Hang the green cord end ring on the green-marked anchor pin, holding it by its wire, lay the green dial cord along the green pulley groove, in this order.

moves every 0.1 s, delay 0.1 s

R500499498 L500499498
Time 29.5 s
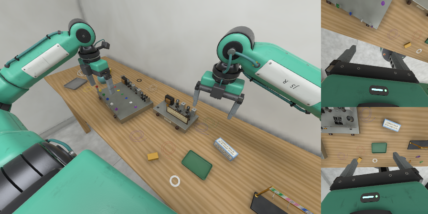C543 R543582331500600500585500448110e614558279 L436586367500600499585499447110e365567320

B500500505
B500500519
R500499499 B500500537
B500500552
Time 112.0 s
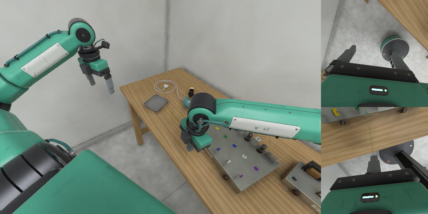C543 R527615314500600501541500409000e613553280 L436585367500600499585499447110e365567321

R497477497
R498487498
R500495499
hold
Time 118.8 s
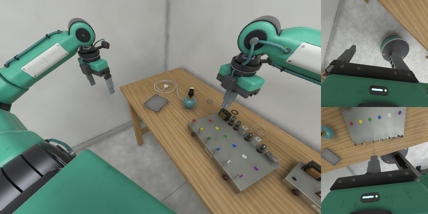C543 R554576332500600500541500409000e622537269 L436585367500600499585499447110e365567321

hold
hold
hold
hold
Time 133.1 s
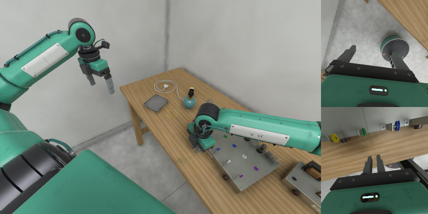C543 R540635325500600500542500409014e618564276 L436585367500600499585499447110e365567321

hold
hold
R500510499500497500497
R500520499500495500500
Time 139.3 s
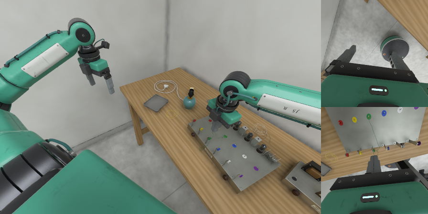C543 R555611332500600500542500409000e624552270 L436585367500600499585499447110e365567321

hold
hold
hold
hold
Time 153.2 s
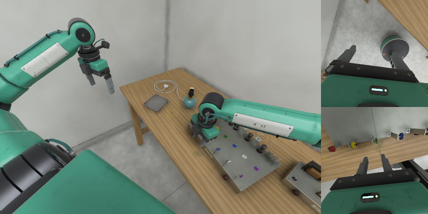C543 R541628331499600500541500409040e616560277 L436585367500600499585499447110e365567321

R499497500
hold
hold
hold
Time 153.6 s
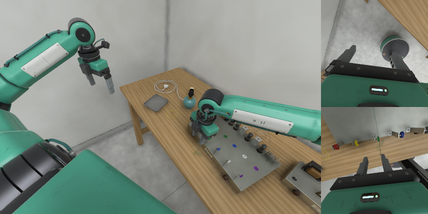C543 R540627332499600500541501409040e616559277 L436585367500600499585499447110e365567321

hold
hold
hold
hold
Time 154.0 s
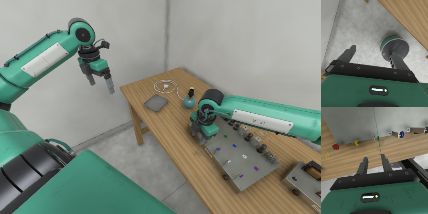C543 R540627332499600500541501409040e616560277 L436585367500600499585499447110e365567321

hold
hold
hold
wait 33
R502499494500500500497
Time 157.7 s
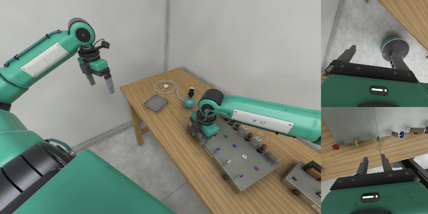C543 R540627332499600500541501409040e616560277 L436585367500600499585499447110e365567321

R504499490500500500496
R506498489
R505498489500499500497
R505499489
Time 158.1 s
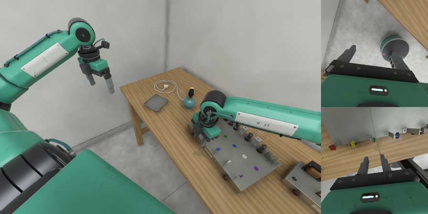C543 R542627328499600500541501409033e619559275 L436585367500600499585499447110e365567321

R505499488500500499497
R505499488
R504499490500500500497
R503499494
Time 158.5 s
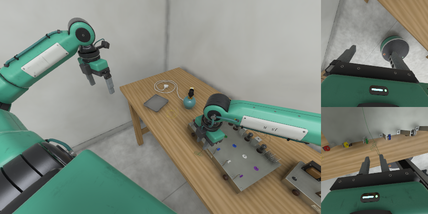C543 R544627324500600500542500409027e622559273 L436585367500600499585499447110e365567321

R501499497500500500497
hold
R500499498500500500497
hold
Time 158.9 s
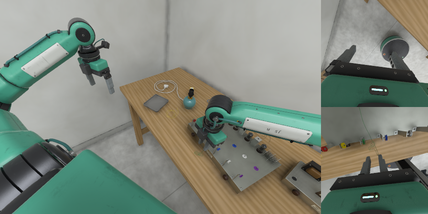C543 R544627323500600500542500409021e622559273 L436585367500600499585499447110e365567321

R500499499500500500497
R500499499
R500499499500500500497
hold
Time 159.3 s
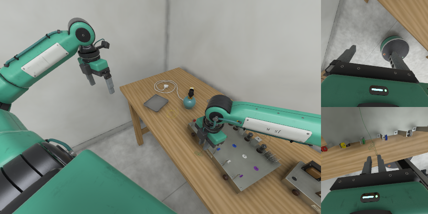C543 R544627323500600500542500409015e622559273 L436585367500600499585499447110e365567321

R501499499500500500497
R502492499
R504484500500500500497
R505479501
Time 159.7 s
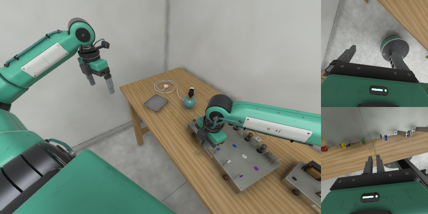C543 R545625323500600500541500409008e622557272 L436585367500600499585499447110e365567321

R505479501500500500497
R505479502
R506479503
R507481504
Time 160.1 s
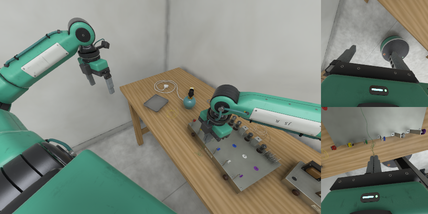C543 R547615325500600500542500409000e623553271 L436585367500600499585499447110e365567321

R507483506
R504488506
R500493506
R498497506
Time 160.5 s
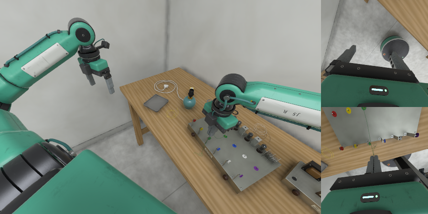C543 R549610327500600500542500409000e623550271 L436585367500600499585499447110e365567321

R497498506
R498499504
hold
hold
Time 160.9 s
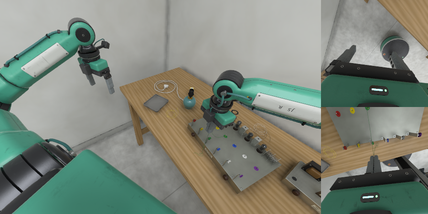C543 R548609330500600500541500409000e621550272 L436585367500600499585499447110e365567321

hold
hold
hold
hold
